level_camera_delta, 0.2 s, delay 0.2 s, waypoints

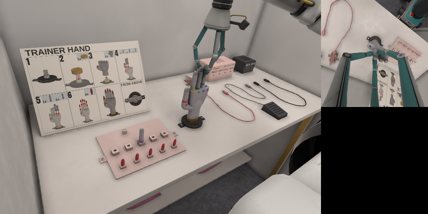R 187 290 680, -3 100 -2, -85 -4 -53, 11, tips 0 -10 198, 12 7 199, -10 7 199. Camera 525, 5 56 82, 100 -8 0

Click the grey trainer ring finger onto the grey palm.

R499510500501500498502t500517494i475487488m526489488
